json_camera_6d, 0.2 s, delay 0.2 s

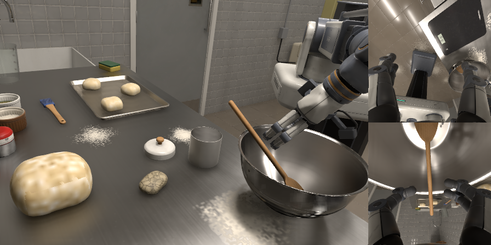R 203 29 593, -46 57 69, -68 28 -68, 52, tips 0 -34 133, 12 35 137, -12 35 137. L 513 2 307, -8 89 45, -100 -8 -2, 126, tips 0 75 145, 12 -74 147, -12 -74 147. Camera 417, 8 -89 -45
{"right": {"position": [0.203, 0.029, 0.593], "rotation": [0.578, 0.776, -0.254, -0.677, 0.281, -0.680], "gripper": 0.052, "thumb": [0.000, -0.034, 0.133], "index": [0.012, 0.035, 0.137], "middle": [-0.012, 0.035, 0.137]}, "left": {"position": [0.513, 0.002, 0.307], "rotation": [-0.014, 0.448, -0.894, -0.997, -0.078, -0.024], "gripper": 0.126, "thumb": [0.000, 0.075, 0.145], "index": [0.012, -0.074, 0.147], "middle": [-0.012, -0.074, 0.147]}}

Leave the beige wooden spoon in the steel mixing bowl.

{"right": {"position": [0.201, -0.046, 0.564], "rotation": [0.673, 0.611, -0.417, -0.678, 0.284, -0.678], "gripper": 0.064, "thumb": [0.000, -0.041, 0.141], "index": [0.012, 0.041, 0.142], "middle": [-0.012, 0.041, 0.143]}, "left": {"position": [0.513, 0.001, 0.307], "rotation": [-0.013, 0.448, -0.894, -0.997, -0.078, -0.024], "gripper": 0.126, "thumb": [0.000, 0.075, 0.145], "index": [0.012, -0.074, 0.147], "middle": [-0.012, -0.074, 0.147]}}
